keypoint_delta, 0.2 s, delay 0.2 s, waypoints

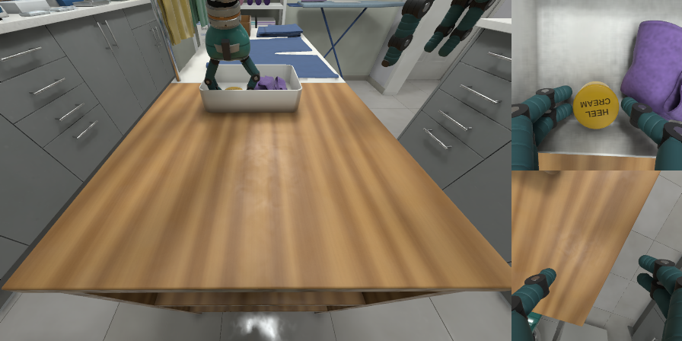R 243 66 304, 0 100 5, 90 -2 44, 95, tips 0 -57 146, 12 56 146, -12 56 147. L -56 196 447, 0 98 20, 100 -1 1, 56, tips 0 37 145, 12 -36 146, -12 -36 147. Base. Head 0 48. Camera 232, 0 74 67, 100 0 0

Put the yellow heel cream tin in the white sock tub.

R500500501t500501500i500500500m500500500 L500460500504500500496500500t500500500i500500500m500499500 B499500500 E498498
